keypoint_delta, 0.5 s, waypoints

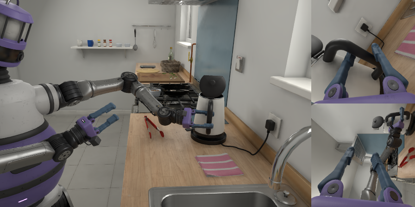R -153 292 777, 73 -37 57, 7 88 47, 46. L 251 390 961, 97 -3 -25, -18 64 -75, 45. Camera 536, 0 31 95, 100 -1 0

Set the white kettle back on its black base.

R498499500501500499501500500 L501512498501496504498502496
